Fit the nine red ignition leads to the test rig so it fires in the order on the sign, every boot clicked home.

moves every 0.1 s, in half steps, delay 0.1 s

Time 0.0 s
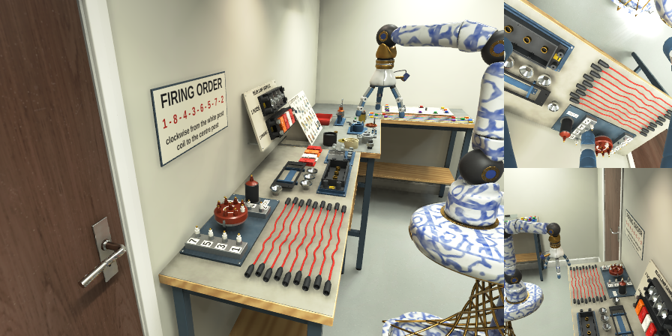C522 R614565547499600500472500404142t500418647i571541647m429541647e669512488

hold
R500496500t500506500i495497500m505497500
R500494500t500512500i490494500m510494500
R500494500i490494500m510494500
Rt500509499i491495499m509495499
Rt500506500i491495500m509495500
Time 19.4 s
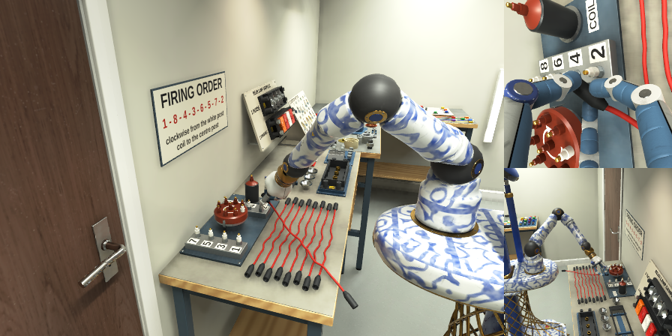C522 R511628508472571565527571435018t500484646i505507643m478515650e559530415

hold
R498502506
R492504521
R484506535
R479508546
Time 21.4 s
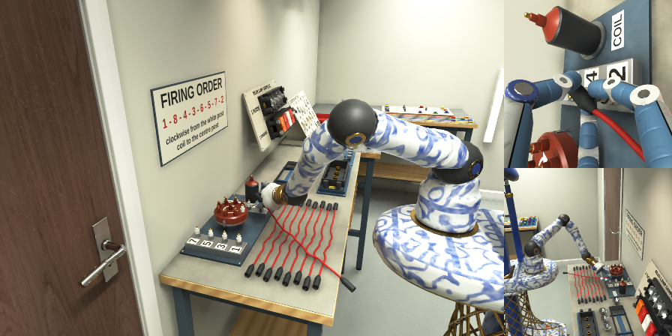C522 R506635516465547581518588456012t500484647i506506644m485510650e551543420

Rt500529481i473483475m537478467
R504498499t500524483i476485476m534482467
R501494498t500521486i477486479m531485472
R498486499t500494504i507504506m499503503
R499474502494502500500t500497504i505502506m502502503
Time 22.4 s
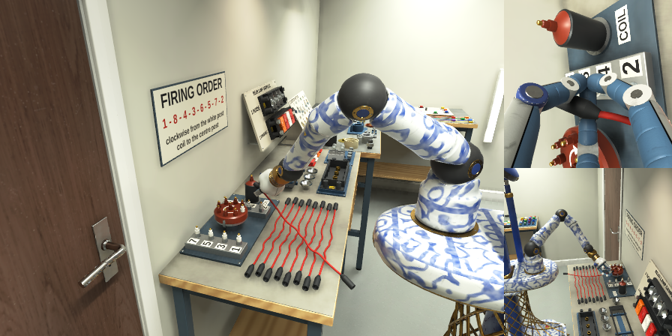C522 R504625517467563570514577438000t500491647i507503648m493504648e556531424

R456474515443510503500t500516489i478488483m524486482e483516524
R458478517444514501500t500526480i468481469m535480467
R457480519444514501500t500528478i465480464m537479462
R457484521442516498500
R457484521443516496500
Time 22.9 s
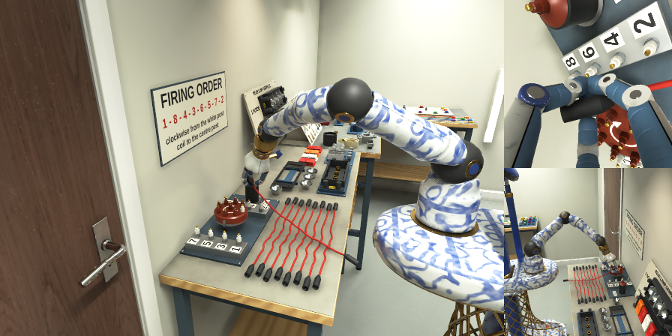C522 R493620521472589536504538408000t500494645i505503646m495503647e552534433

R457488519443516494500
R462496516444516492500m536479463
R469508514446518493500
R479522509452516493500
R487532502460512495500
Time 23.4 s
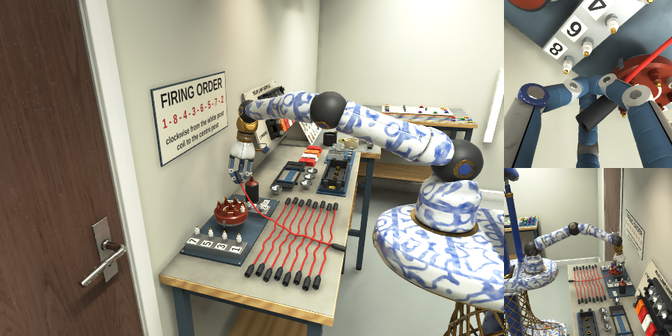C522 R484618524482598495490493401000t500494645i505503646m495503647e548546463

R494532498472508496500t500522484i470483472m531482470
R498526499484506499500t500516489i477486481m525485479
R499516498492502500500t500510493i485490487m517489486
Rt500504497i493495494m509494493
Rt500500499i499499498m503498497
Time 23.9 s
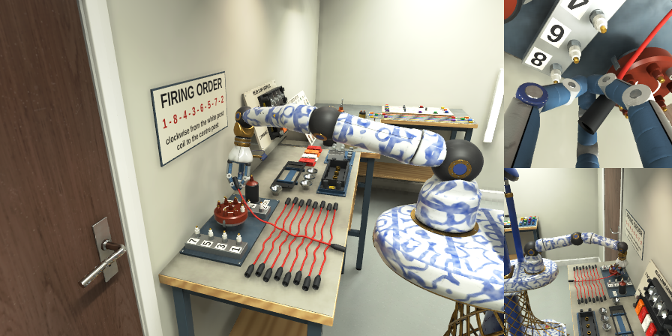C522 R483624523484596479484476404000t500492645i506502646m495502646e550559480

R500500500t500500499m503498498
hold
hold
R502492499t500497501i502501501m499500500
R505482497t500500501i500500501
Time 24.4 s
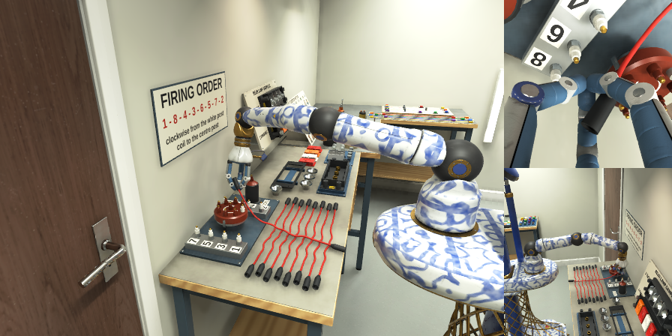C522 R483624524484596478484476404000t500490645i507502645m494502646e551559480

R508466494m500500501
R511454491t500502500i498500500m501500500
R515444485t500503500i497500500m502500500
R518436480498500499500t500504500
R520430474495500496500i497499500m502499499
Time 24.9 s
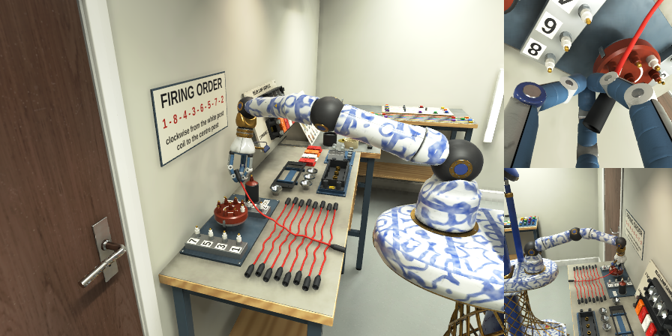C522 R486614521484596478484476404001t500490647i508503647m493503647e551551476

R520428466491498493500i499500499m501499499
R522428460488498490500t500503497i494497496m506496496
R521426456488498490500t500504497i494496496
R519430449488498490500m506496497
R516436442490498493500
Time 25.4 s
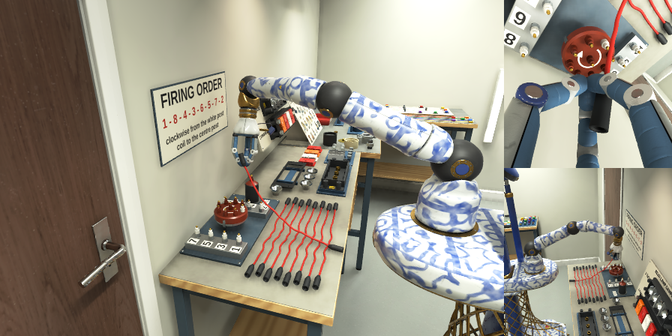C522 R491595511490595471484469406000t500492646i507503647m494503647e553541471

R512442435
R510448428497498497500
R507452423
R505454423
R506454421501500498500
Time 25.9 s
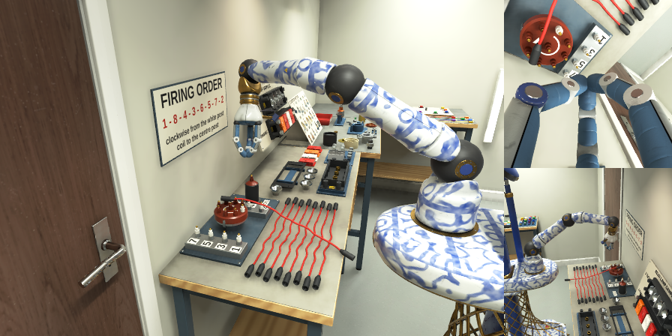C522 R494582493492594467484466407000t500492646i507502647m494503647e556529459

R506456421
R506458419
R508460419500500500500
R510466415
R510470415
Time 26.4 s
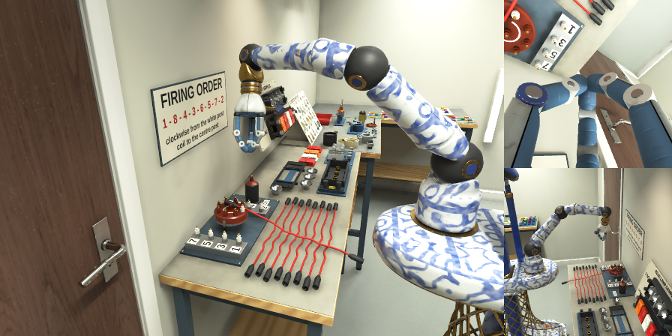C522 R496571472492594467484466407000t500492646i507502647m494503647e563518443

R508472415t500503499
R510474415
R510476422
R507480431t500504498
R506486450
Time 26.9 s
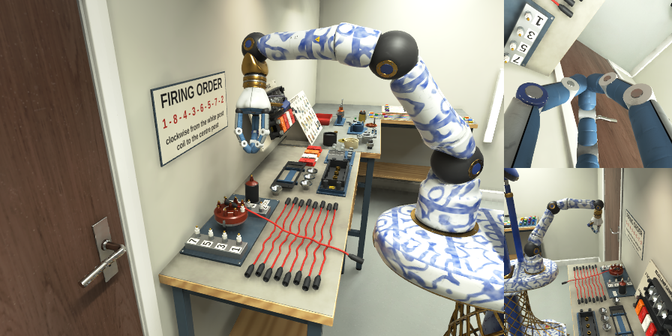C522 R499564451492594467484466407000t500491647i507502647m494502647e572511431

R504490466
R502494484
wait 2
R500500500t500503498
Rt500499499i499500498m500500498
Rt500491500i508505500m492505500
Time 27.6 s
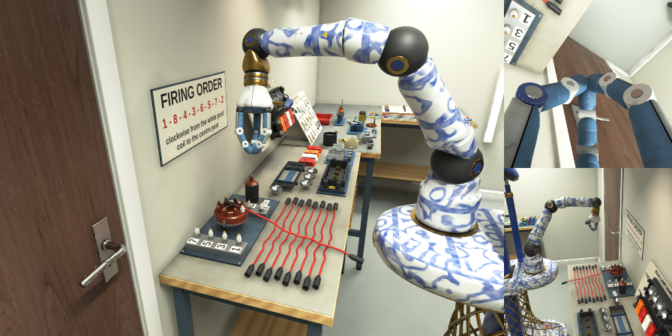C522 R499563445493594467484466407000t500491646i507502647m494502647e575509427

Rt500486500i513508500m486508500
Ri513508501
Rm491506500
Ri504503500m496503500
Ri501502500m499502500
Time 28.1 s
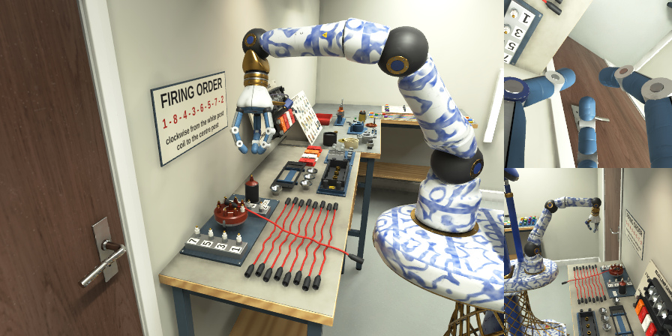C522 R499563445493594467484466407029t500477646i520510647m481510647e575509427

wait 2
R502500501
R508506502501506496500
R520516504502514492500
R536532506504524487500
R553548511504534480500
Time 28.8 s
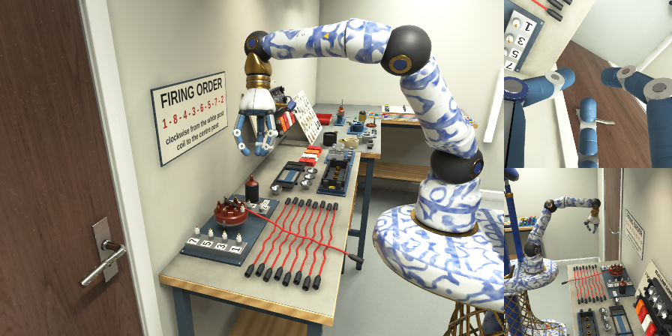C522 R502565445494594468476467409030t500477646i520512647m480512647e576509426

R567562515505544474500
R574572517506548473500
R576576517508550471500
R578576518510552472500
R579576516512552472500
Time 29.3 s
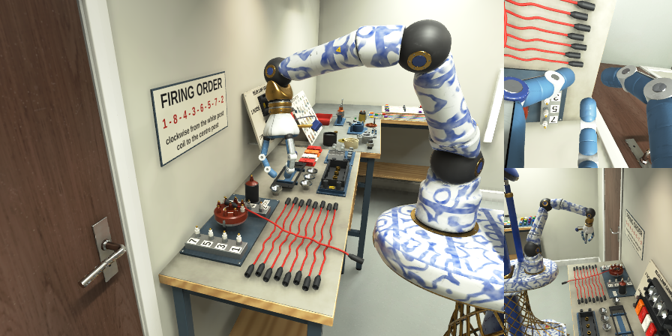C522 R520583449504596472436481426030t500477646i520512647m480512647e581507420

R579578516512552472500
R578578518514552473500
R578578518514552473500
R578576518516552473500
R576576517515550475500
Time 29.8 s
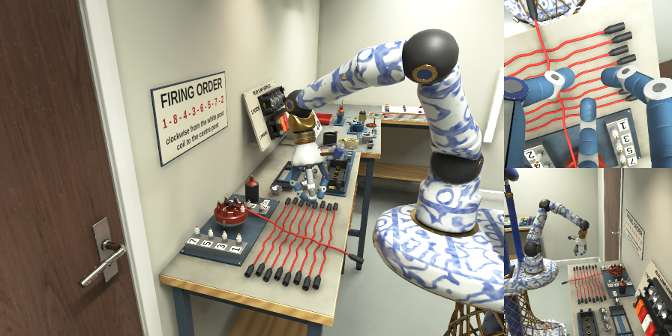C522 R541604453515596478407506464030t500477646i520512647m480512647e581511411

R576578517517550476500
R578578518519550476500
R576578517521552477500
R575578515521550479500
R565574512518544480500
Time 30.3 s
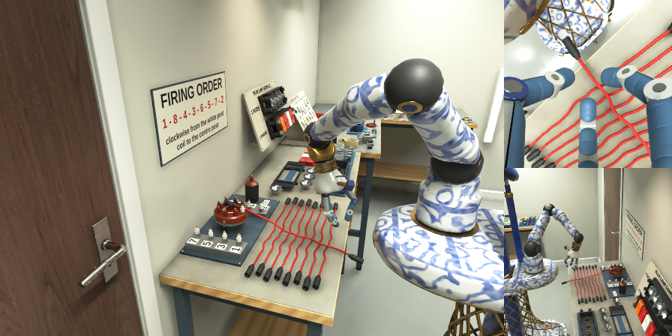C522 R561625458527595484405529511030t500477646i520512647m480512647e572523404

R554566509517536484500
R536552506513526489500
R522536502508516494500
R510518501
hold
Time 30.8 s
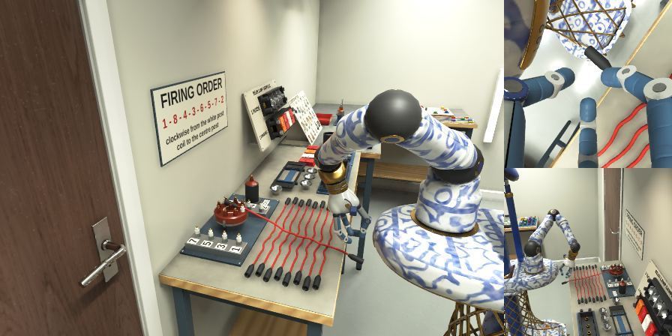C522 R572639459534593486415536538030t500477646i520512647m480512647e563536401

R498500499500500500500
hold
hold
R505516497
R510534494498500501500
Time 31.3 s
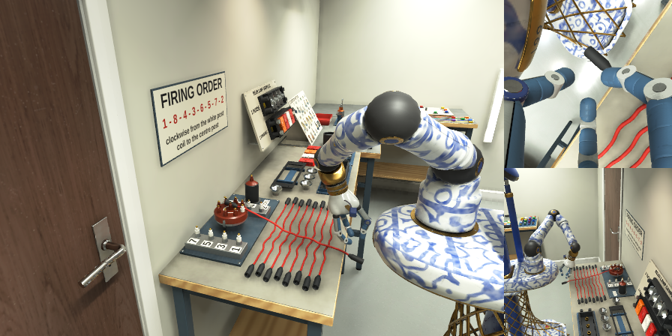C522 R572639459533593487415536538030t500477646i520512647m480512647e563537401

R510544493
R510542493498502501500e482528503
R511542491
R510540493498502499500
R507526496
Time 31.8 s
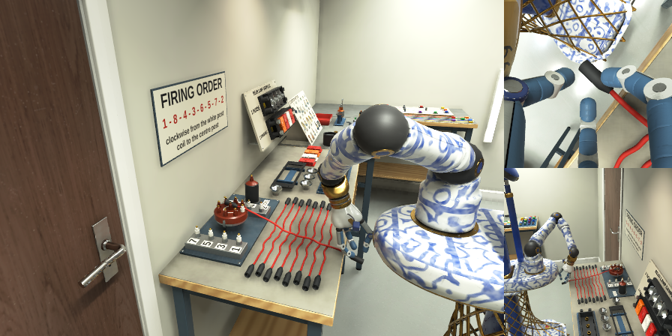C522 R574650457533593485415536538030t500477646i520512647m480512647e559543402

hold
hold
hold
R499506502499500502500
R498514501
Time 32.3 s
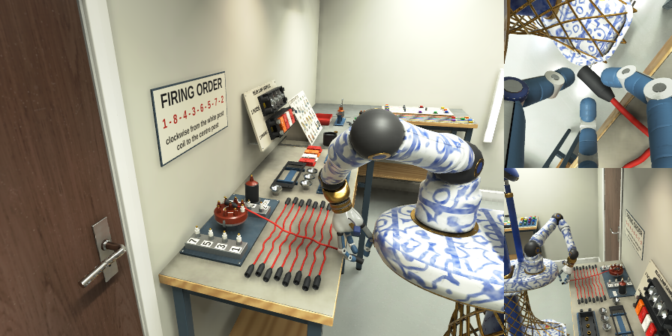C522 R575652457533593484415537538030t500477646i520512647m480512647e557545403

R498518499
R498516499
hold
R500502500
hold
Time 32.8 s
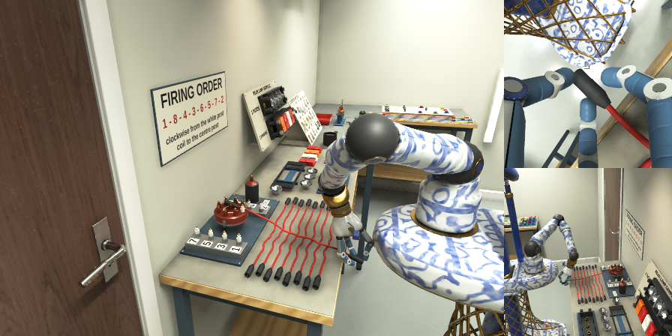C522 R574656457532593484415536538030t500477646i520512647m480512647e556547404

hold
Rt500504500i492495500m508495500
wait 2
Ri495497499m504497499
Rt500502500i493497498m507497498
Rt500503500i490496497m509496497
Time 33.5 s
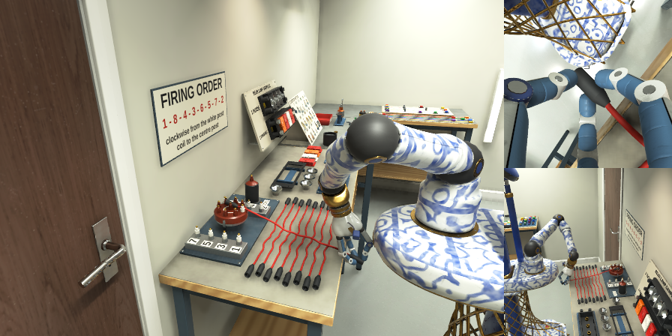C522 R574656457532593484415536538020t500480646i515508648m485508648e556547404

Rt500504500i488496496m512496496
Rt500504500i486496495m514496495
Ri485496493m516496493
Ri484496491m517497491
hold
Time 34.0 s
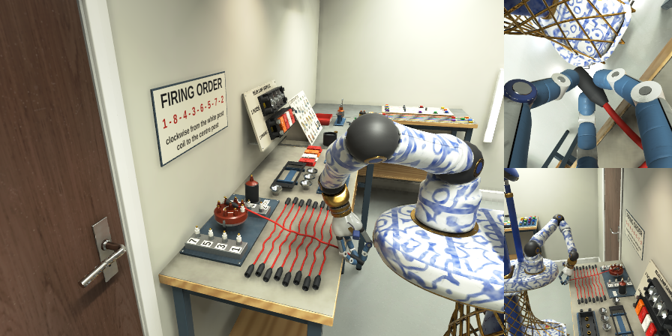C522 R574656457532593484415536538016t500482648i514507648m486506648e556547404

hold
hold
R499492502
R498484501
R498470501
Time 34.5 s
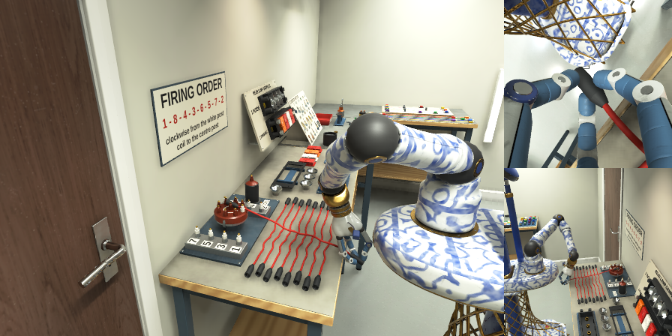C522 R574655457532593484415536538016t500482648i514507647m487506647e556547404

R496460501502500501500
R493446502
R487438502501496498500
R478426504499490498500
R467418505499486498500e533466485
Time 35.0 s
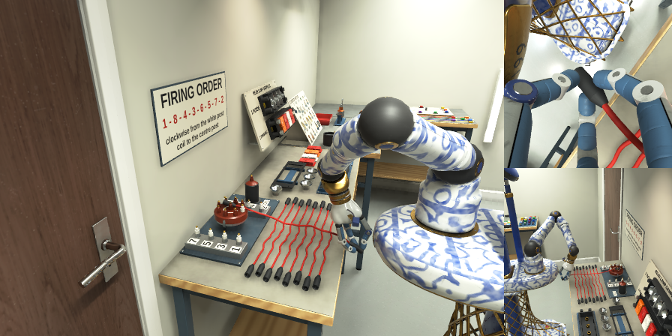C522 R573644457532593485415536538016t500482648i514507647m487506647e562538401

R461412506499484496500
R457408504500482494500
R457406506498480493500
R456406508498480493500
R454408508498478493500
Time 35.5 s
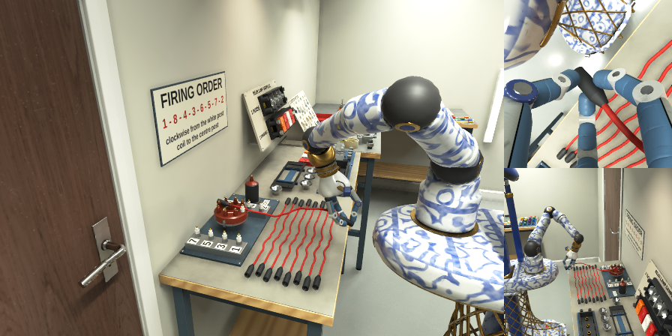C522 R564621459537592489411539525016t500482648i514507647m487506647e570529399

R456412508500476494500
R458420509500474494500
R460428509502470492500
R461438512503464490500
R466446511503462490500
